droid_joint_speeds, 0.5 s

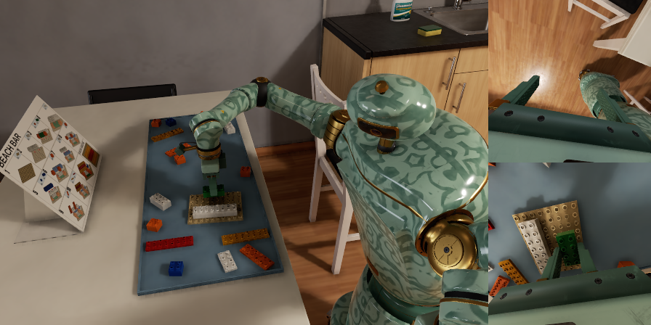R joints 125 62 -97 111 -120 113 21, 537 -310 60, -1 0 -100, -17 -99 1, 30. L joints 53 141 -23 126 163 -94 35, 352 433 194, 0 0 -100, 0 -100 0, 110. Torso joints 97. Base. Camera 657 638 792, -19 -81 -56, -97 26 -5

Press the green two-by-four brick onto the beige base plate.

[-0.05, 0.01, 0.01, 0.03, -0.01, -0.06, 0.08, 0.81, 0.00, 0.00, 0.00, 0.00, 0.00, 0.00, 0.00, 0.00, 0.000, 0.000, 0.000, 0.000]
